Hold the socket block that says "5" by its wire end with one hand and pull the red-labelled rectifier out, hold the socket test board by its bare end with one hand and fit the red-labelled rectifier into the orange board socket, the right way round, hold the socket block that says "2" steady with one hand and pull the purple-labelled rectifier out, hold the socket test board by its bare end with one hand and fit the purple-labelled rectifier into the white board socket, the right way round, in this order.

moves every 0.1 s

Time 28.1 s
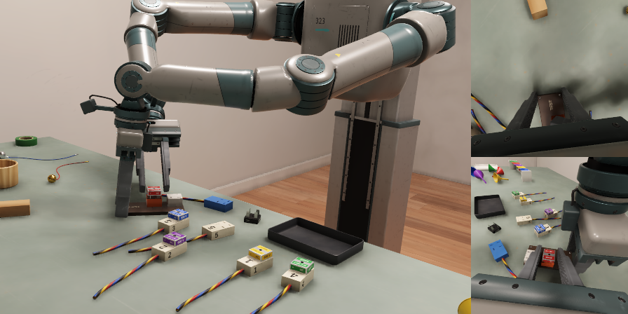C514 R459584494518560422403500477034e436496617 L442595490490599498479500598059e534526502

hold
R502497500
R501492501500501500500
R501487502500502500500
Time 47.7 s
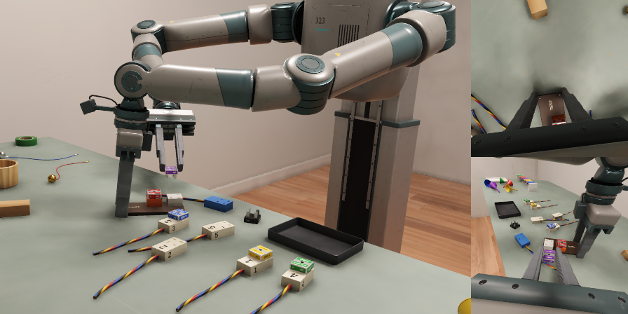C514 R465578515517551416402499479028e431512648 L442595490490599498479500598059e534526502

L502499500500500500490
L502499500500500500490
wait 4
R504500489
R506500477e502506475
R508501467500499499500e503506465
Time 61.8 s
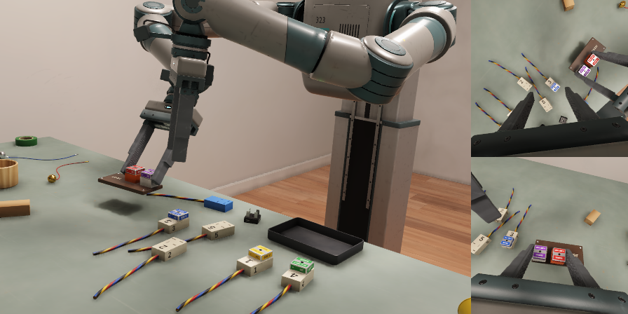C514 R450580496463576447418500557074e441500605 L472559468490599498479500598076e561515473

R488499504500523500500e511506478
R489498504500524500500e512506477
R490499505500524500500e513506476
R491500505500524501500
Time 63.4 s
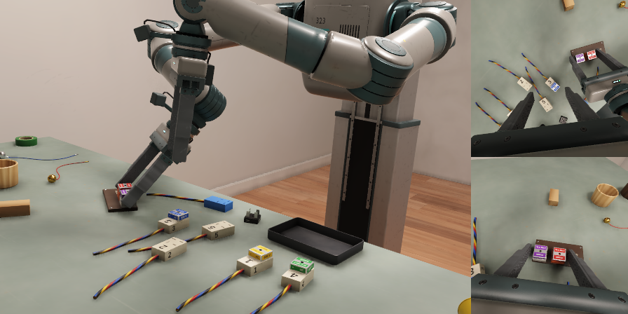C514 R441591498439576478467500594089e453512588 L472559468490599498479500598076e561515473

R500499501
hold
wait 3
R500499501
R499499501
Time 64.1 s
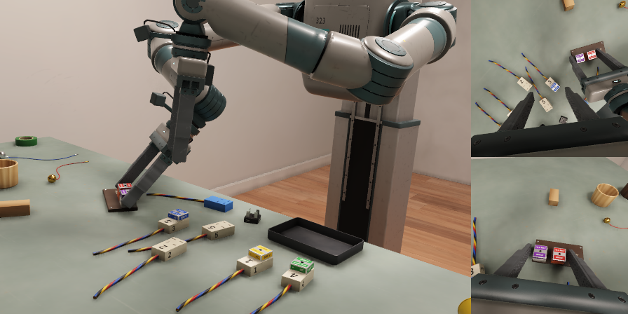C514 R441591498439576479467500594089e453512588 L472559468490599498479500598076e561515473

hold
hold
hold
R503488502
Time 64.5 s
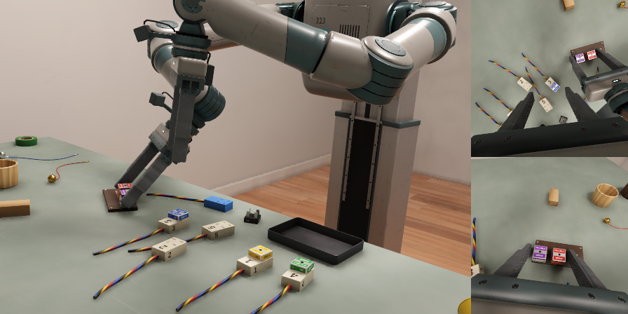C514 R441591498439576479467500594089e453512588 L472559468490599498479500598076e561515473

R505476502e498484499
R509461503
R512453505
R516450506
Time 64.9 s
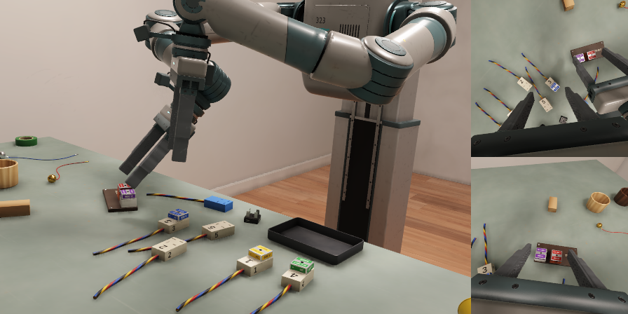C514 R444579499439576478467500594089e451505588 L472559468490599498479500598076e561515473

R519452507
R518459507
R515468506
R510479504
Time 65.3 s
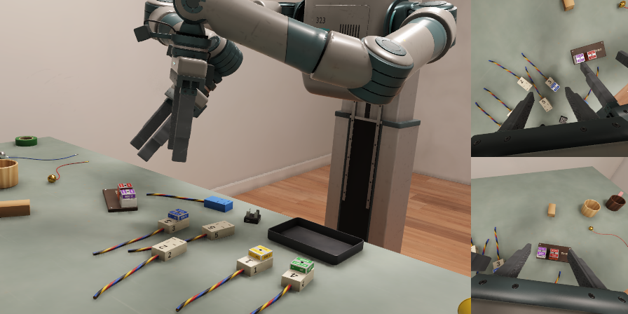C514 R449566501439576478466500594089e450497589 L472559468490599498479500598076e561515473

hold
hold
hold
hold
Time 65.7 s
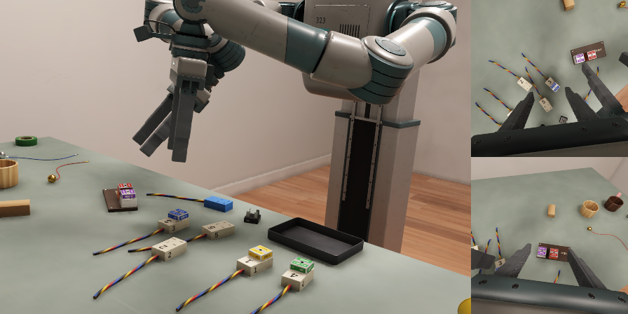C514 R450564501439576479467500594089e450496589 L472559468490599498479500598076e561515473

hold
hold
hold
hold
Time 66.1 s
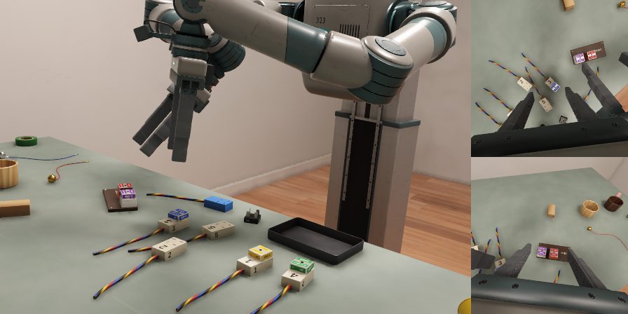C514 R450564501439576479467500594089e450496589 L472559468490599498479500598076e561515473

hold
hold
hold
hold
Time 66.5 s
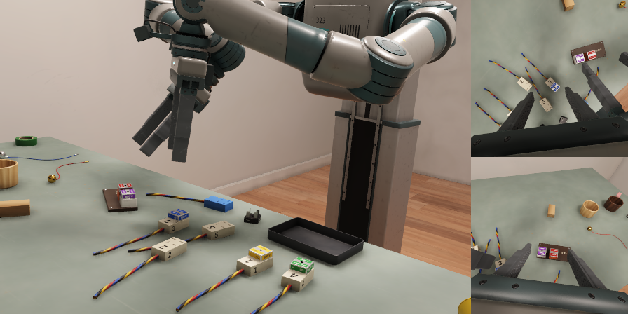C514 R450564501439576479467500594089e450496589 L472559468490599498479500598076e561515473

done
